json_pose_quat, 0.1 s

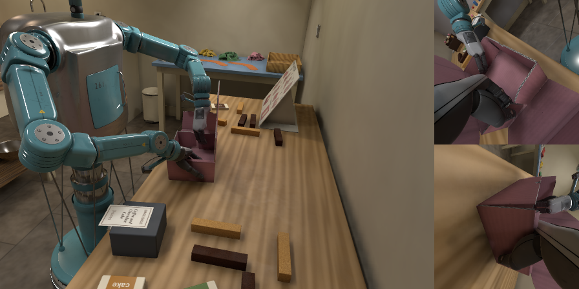R 515 -103 27, 70 2 -71, -9 99 -7, 14, tips 13 38 124, 21 67 124, 4 66 124. L 463 115 44, 15 25 -96, -13 96 23, 0, tips 16 -38 123, 22 -51 125, 4 -50 125. Base. Camera 728 -913 576, -17 87 -46, 97 22 5
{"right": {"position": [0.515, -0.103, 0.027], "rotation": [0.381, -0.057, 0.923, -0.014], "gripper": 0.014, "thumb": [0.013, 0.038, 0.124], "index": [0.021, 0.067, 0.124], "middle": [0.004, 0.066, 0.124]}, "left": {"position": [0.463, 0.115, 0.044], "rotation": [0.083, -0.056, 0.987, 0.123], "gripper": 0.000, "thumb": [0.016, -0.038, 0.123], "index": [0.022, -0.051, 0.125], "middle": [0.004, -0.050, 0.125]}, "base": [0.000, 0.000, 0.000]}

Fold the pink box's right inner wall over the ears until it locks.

{"right": {"position": [0.517, -0.101, 0.016], "rotation": [0.394, -0.062, 0.917, -0.007], "gripper": 0.000, "thumb": [0.019, 0.069, 0.109], "index": [0.021, 0.056, 0.121], "middle": [0.004, 0.061, 0.122]}, "left": {"position": [0.464, 0.116, 0.038], "rotation": [0.079, -0.054, 0.987, 0.125], "thumb": [0.018, -0.066, 0.110], "index": [0.020, -0.037, 0.118], "middle": [0.005, -0.044, 0.122]}}
